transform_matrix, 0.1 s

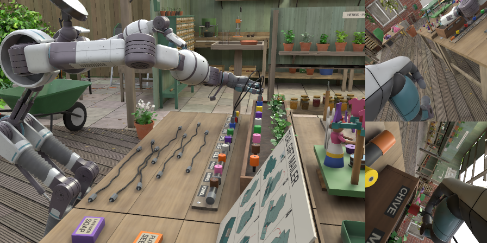R 1028 181 153, 89 -41 -20, 42 91 -2, 0, tips 24 44 134, 27 70 136, 9 56 79. L 528 618 235, 0 0 -100, -98 19 0, 9, tips 24 -37 133, 26 -80 135, 9 -54 93. Base. Camera 1034 -1515 499, -21 94 -28, 98 22 -1
right matrix: -0.187 0.418 0.889 1.028 0.065 0.908 -0.414 0.181 -0.980 -0.020 -0.197 0.153; gripper: 0.000; thumb: 0.024 0.044 0.134; index: 0.027 0.070 0.136; middle: 0.009 0.056 0.079
left matrix: -0.187 -0.982 -0.004 0.528 -0.982 0.187 0.000 0.618 0.001 0.004 -1.000 0.235; gripper: 0.009; thumb: 0.024 -0.037 0.133; index: 0.026 -0.080 0.135; middle: 0.009 -0.054 0.093
base: 0.000 0.000 0.000

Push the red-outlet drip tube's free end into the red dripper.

right matrix: -0.190 0.417 0.889 1.029 0.063 0.909 -0.412 0.181 -0.980 -0.022 -0.199 0.146; thumb: 0.029 0.071 0.117; index: 0.034 0.042 0.114
left matrix: -0.187 -0.982 -0.008 0.529 -0.982 0.187 0.000 0.618 0.001 0.008 -1.000 0.235; index: 0.026 -0.079 0.135
